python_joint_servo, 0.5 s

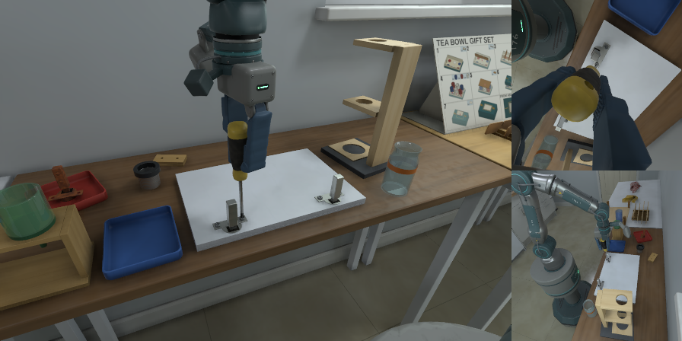R joints -4 7 120 0 53 91, 443 31 157, 0 1 -100, 100 5 0, 30. Torso joints 55. Base. Camera 88 210 378, 73 -43 -53, -50 -86 1
arm.servo_j([-0.070, 0.125, 2.090, 0.008, 0.922, 1.583])
arm.gripper.move(0.030)
torso.move(0.055)
base.move(0.000, 0.000, 0.000)

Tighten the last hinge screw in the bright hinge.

arm.servo_j([-0.070, 0.142, 2.092, 0.002, 0.905, 2.811])
arm.gripper.move(0.020)
